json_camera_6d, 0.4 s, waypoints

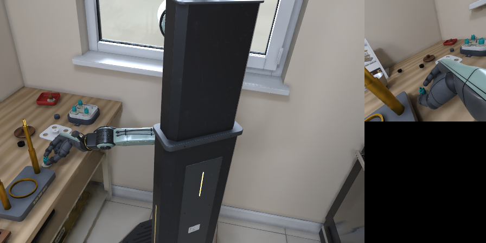R -530 143 1159, -74 67 -4, -51 -52 69, 16, tips 20 32 149, 20 81 150, 8 52 89, -14 48 79. Base. Camera 841, 8 -83 -56
{"arm": {"position": [-0.530, 0.143, 1.159], "rotation": [-0.438, -0.534, -0.723, -0.507, -0.517, 0.689], "gripper": 0.016, "thumb": [0.020, 0.032, 0.149], "index": [0.020, 0.081, 0.150], "middle": [0.008, 0.052, 0.089], "ring": [-0.014, 0.048, 0.079]}, "base": [0.000, 0.000, 0.000]}

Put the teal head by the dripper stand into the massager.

{"arm": {"position": [-0.534, 0.147, 1.158], "rotation": [-0.439, -0.533, -0.723, -0.508, -0.516, 0.690], "gripper": 0.016, "thumb": [0.020, 0.032, 0.149], "index": [0.020, 0.081, 0.150], "middle": [0.007, 0.052, 0.090], "ring": [-0.014, 0.048, 0.079]}, "base": [0.000, 0.000, 0.000]}
